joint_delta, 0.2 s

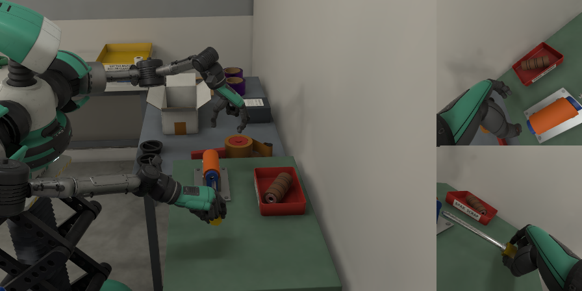R joints 113 50 -122 111 -151 36 -91, 591 -115 76, 30 18 -94, 92 21 33, 9, tips 15 35 122, 14 72 124, 6 45 62, -10 43 56, -22 41 51. L joints 85 44 -58 93 60 -99 52, 574 218 180, -20 -4 -98, -95 -23 21, 67, tips 15 -6 124, 24 -88 125, 6 -88 125, -10 -40 66, -21 -39 60. Torso joints 237. Camera 790 -1064 819, -17 86 -48, 98 18 -1

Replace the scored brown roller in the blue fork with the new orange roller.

R496499503506495500503491t506539478i513443465m500500500r500500499l500500500 L500500500501500500501501t500501500i500500500m500500500r500500500l500500500
